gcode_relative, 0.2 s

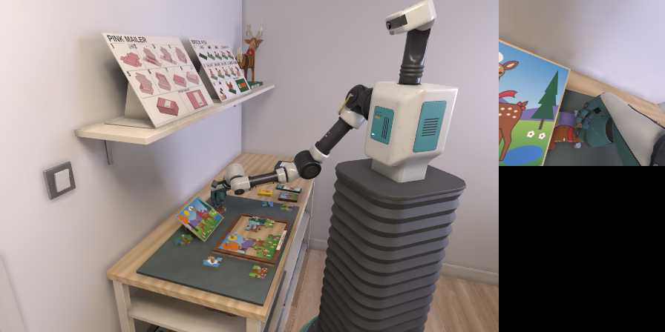R 491 -508 37, -1 0 -100, 43 -90 0, 4, tips 15 38 125, 24 57 125, 6 56 125, -10 42 59, -22 41 54. Base. Camera 784 775 742, -31 -88 -36, -95 32 1

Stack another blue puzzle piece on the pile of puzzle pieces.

G91 G1 X0.0 Y0.0 Z0.0 A0.0 B0.0 C0.0 S5.8
M100 (thumb) -1.0 -5.2 1.0
M100 (index) 0.9 4.0 1.1
M100 (middle) 0.0 3.1 0.9
M100 (ring) 0.1 -1.2 1.2
